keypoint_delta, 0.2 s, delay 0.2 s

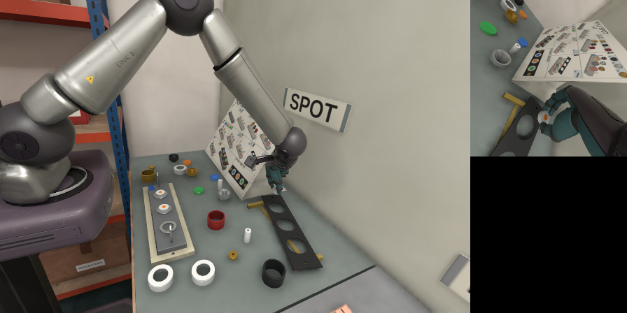R 166 387 602, 27 96 4, -21 1 98, 20, tips 15 28 124, 24 63 126, 6 63 125, -10 41 57, -21 40 52. Base. Camera 472, 3 43 90, 100 -7 0

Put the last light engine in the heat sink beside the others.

R409462470489500493509500466t502515496i499492498m500494498r500500500l500501499 B500500500
